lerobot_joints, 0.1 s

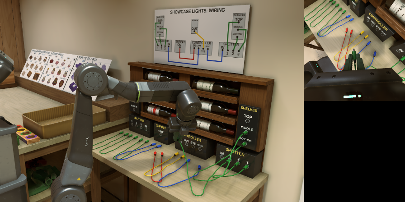R joints 24 20 73 32 82 -83, 518 -138 960, 29 44 -85, 83 -56 0, 12. Torso joints 250. Base. Camera -347 -797 1414, 70 66 -26, 69 -72 1
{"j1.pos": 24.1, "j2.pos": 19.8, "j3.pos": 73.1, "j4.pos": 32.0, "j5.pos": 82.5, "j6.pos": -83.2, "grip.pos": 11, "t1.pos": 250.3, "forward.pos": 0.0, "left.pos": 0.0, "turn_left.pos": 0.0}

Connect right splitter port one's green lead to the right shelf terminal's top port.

{"j1.pos": 27.3, "j2.pos": 21.0, "j3.pos": 67.5, "j4.pos": 31.4, "j5.pos": 82.1, "j6.pos": -74.2, "grip.pos": 0, "t1.pos": 250.3, "forward.pos": 0.1, "left.pos": 0.0, "turn_left.pos": 0.0}
